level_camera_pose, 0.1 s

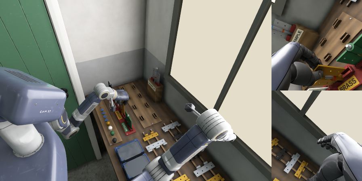R 301 579 355, 0 100 0, 83 0 55, 96, tips 15 -12 123, 21 106 124, 4 106 125, -13 107 122, -28 104 102. L -84 764 742, -8 94 34, -93 6 -37, 0, tips 16 -39 124, 24 -54 125, 7 -52 126, -10 -43 55, -22 -42 51. Base. Camera 1749, 0 66 75, 100 0 0
R575645339500600500583500555096t500500500i500500500m500500500r500500500l500500500 L479691436492594534407506463000t500500500i500500500m500500500r500500500l500500500 B500500500

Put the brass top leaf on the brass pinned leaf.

L479694436492593535407506463000t502480492i498509497m498511494
